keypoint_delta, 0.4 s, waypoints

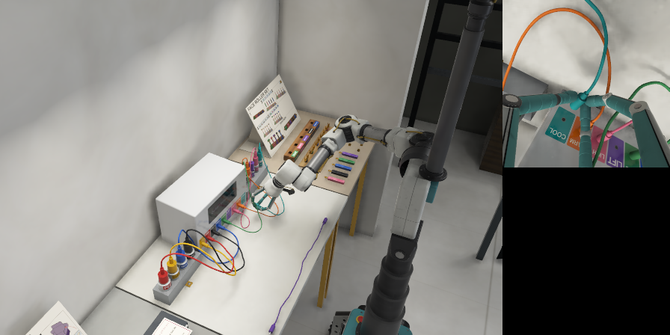R 23 1422 1535, -43 87 24, -48 0 -87, 5, tips 0 -20 197, 2 2 200, -4 1 199. Base. Camera 2341, 0 62 79, 100 0 0

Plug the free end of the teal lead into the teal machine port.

R491502504509498521487498480t500519494i471483483m530484484 B500500500
